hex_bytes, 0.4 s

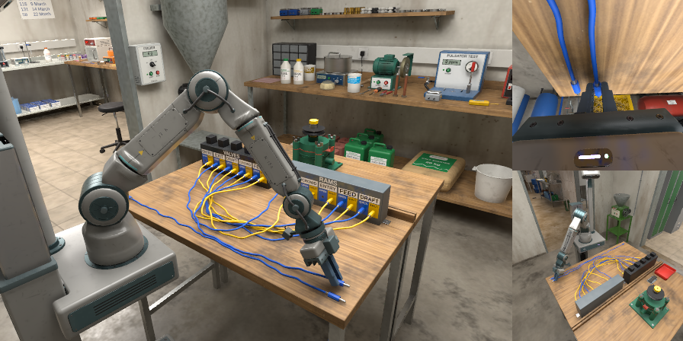R 182 636 719, 41 87 -28, 56 0 83, 12. Base. Camera 664, -1 41 91, 100 4 0

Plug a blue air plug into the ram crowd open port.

7D08D13EA6BA80C5DCFFF800800800
